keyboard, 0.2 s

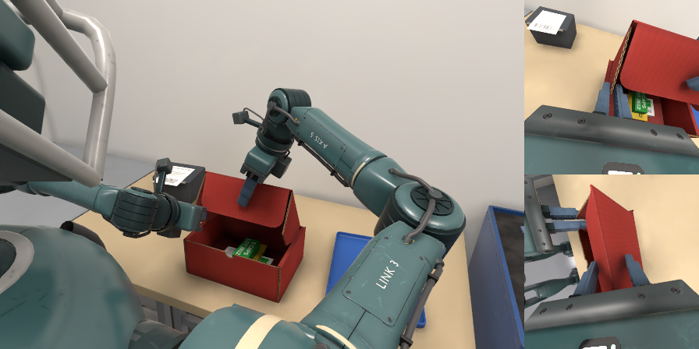R -18 371 672, -33 93 18, 40 -4 92, 48. L -128 428 677, 33 53 78, 92 -1 -39, 9. Base. Camera 561, 1 44 90, 100 -2 0

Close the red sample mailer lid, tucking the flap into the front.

R> x1 L> z8
